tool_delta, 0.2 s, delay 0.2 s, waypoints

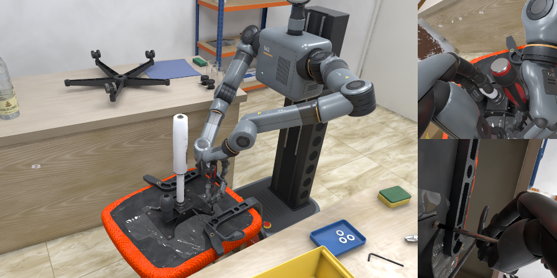R 35 891 963, -31 51 -80, 93 0 -37, 0, tips 16 41 122, 24 52 125, 6 51 124, -13 51 120. L 39 759 965, 1 100 1, 95 -1 -32, 50, tips 17 -13 123, 27 -79 125, 6 -80 125, -13 -40 66. Camera 1584, 2 54 84, 100 -3 0

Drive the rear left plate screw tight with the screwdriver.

R500500500500500500500t501502500i500497499m500500500r500500500 L523493500497488491499t500500500i500500500m500500500r500500500
